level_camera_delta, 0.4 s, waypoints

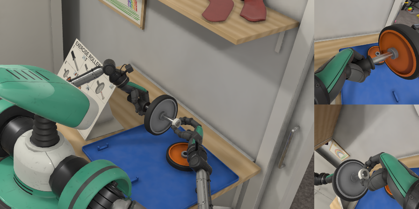R 167 893 1165, -69 14 71, 70 -14 70, 27, tips 14 26 124, 23 68 125, 6 67 125, -10 43 56, -22 42 51. L 38 943 1290, 27 78 -57, -79 -16 -59, 0, tips 15 -43 122, 21 -52 123, 5 -47 122, -12 -52 119, -27 -51 109. Base. Camera 2026, 6 57 82, 99 -10 0

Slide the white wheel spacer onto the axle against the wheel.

R488502511500501500485t502518494i499488497m500493498r500500500l500500500 L499500500501500501500t505477489i499518491m500503498r500500500l500500500 B500500500
